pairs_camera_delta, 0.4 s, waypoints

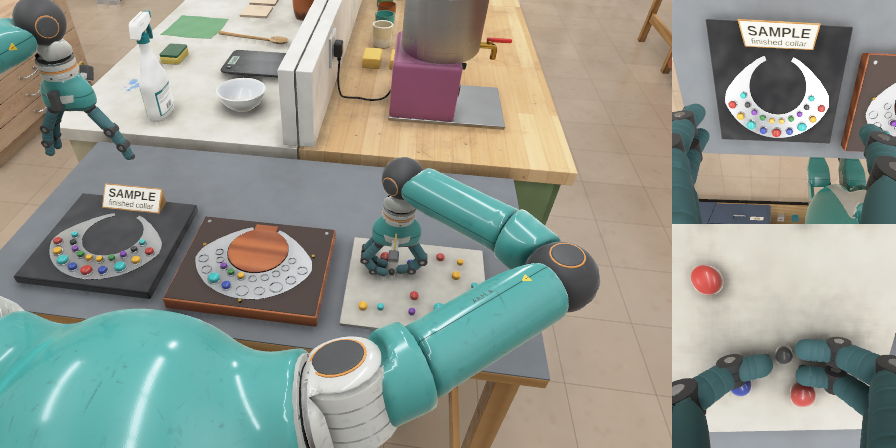R 112 96 1011, -1 74 68, -99 -9 8, 17, tips 0 -17 129, 12 16 131, -12 16 130. L -457 -140 933, 0 74 67, 99 11 -11, 126, tips 0 75 145, 12 -74 147, -12 -74 147. Base. Camera 757, 0 -74 -67

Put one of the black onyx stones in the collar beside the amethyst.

R: grip=-10 thumb thumb_x=+0 thumb_y=+5 thumb_z=+0 index index_x=+0 index_y=-6 index_z=+0 middle middle_x=+0 middle_y=-6 middle_z=+0 | L: position x=+0 y=+0 z=+0 | base forward=+0 left=+0 turn_left=+0.0
